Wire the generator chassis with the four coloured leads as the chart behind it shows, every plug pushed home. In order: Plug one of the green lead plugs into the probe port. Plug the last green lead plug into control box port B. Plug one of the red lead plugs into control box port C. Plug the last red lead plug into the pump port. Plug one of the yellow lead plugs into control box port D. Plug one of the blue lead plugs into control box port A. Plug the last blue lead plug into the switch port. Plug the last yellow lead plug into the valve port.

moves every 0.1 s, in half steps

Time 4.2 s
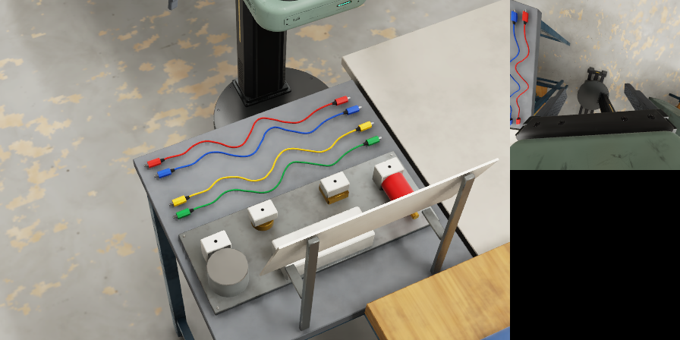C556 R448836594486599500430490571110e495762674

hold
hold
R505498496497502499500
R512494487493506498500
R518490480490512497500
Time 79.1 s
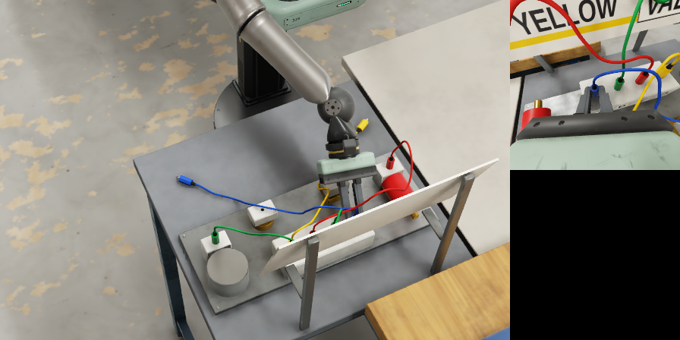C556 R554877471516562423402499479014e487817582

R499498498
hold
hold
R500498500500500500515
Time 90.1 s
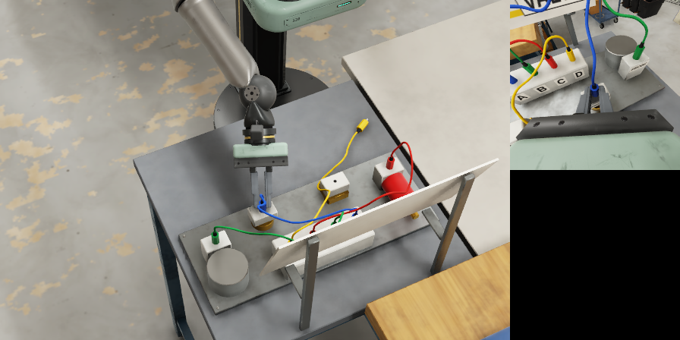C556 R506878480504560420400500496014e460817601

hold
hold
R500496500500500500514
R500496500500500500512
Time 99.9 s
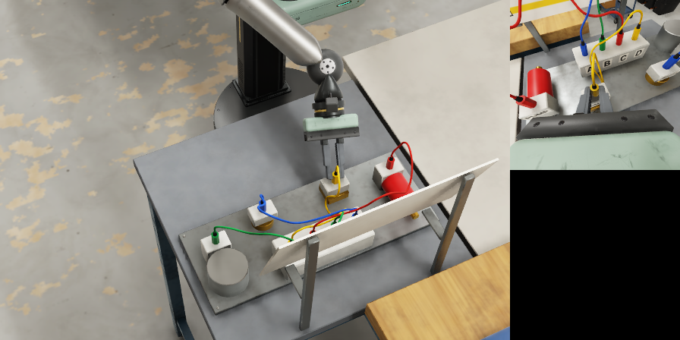C556 R545878497509561422401500488014e475807595

R499502498504500499500
hold
R499502498500500500500
hold
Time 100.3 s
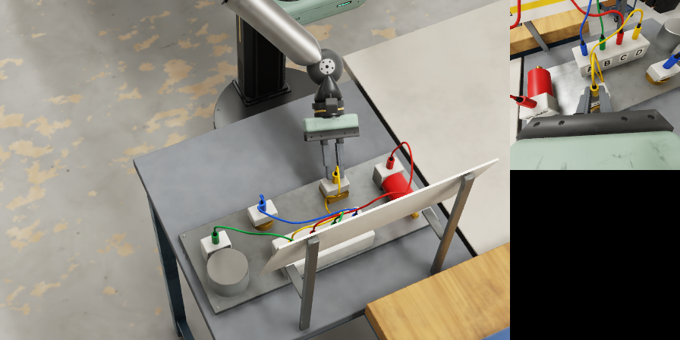C556 R545878497510562422401500488014e475807595

hold
R499502498502500499500
R499500498
R500498500
R500496500
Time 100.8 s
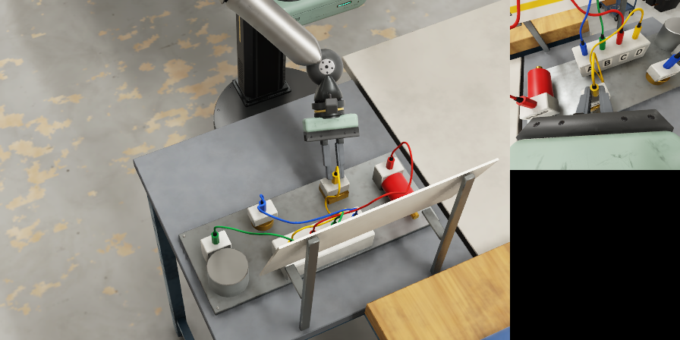C556 R545878497510563423401501488014e475806595

hold
hold
R500500500
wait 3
R500500500500500500515
R500500500500500500512
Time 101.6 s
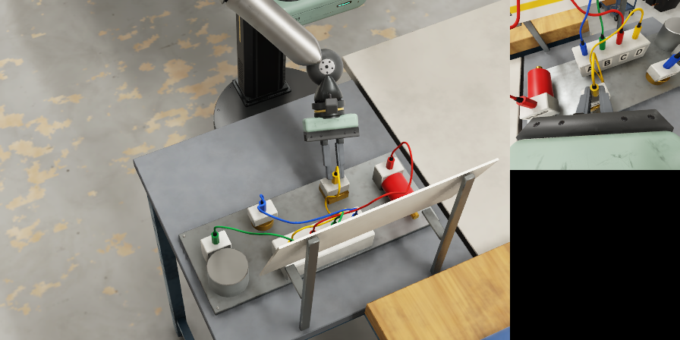C556 R545878497510563423401500488022e475806595

hold
hold
R500496504
R497484514
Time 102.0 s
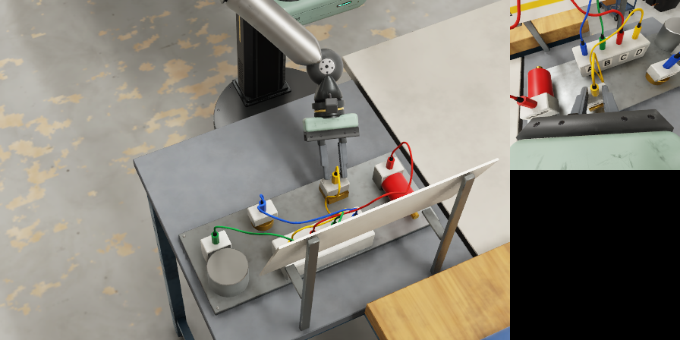C556 R545878498510563423401501488026e475806596

R495470526
R493460537503498501500
R487456544505494502540
R479456545507492502540e489448558
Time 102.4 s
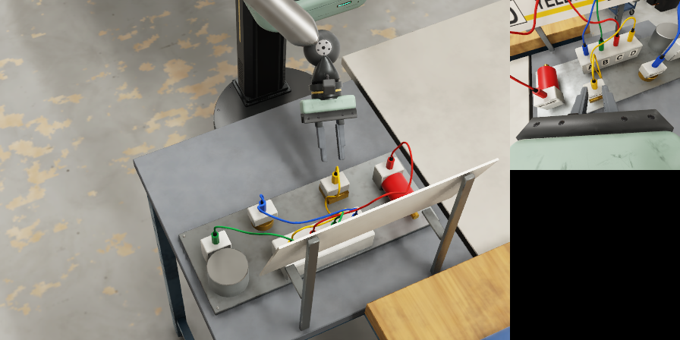C556 R543870505511564424401500486034e474797604

R471454546512490502540e488450567
R459454549512490504540e485450577
R448454548512490502536e478460580
R438458544509490501500e466478578
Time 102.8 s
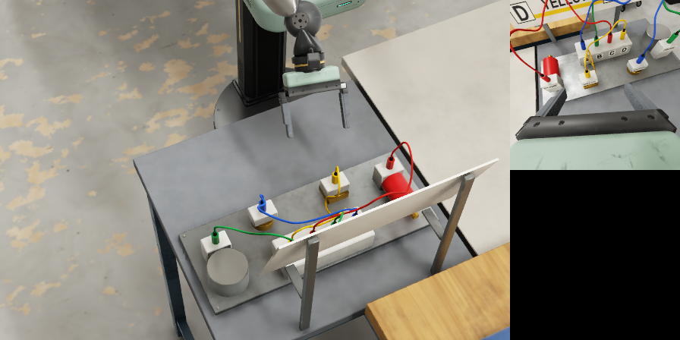C556 R534860516515570431402500479110e470786620

R437464538507492502500e461494569
R445472530
R461482520503498501500
R480492510
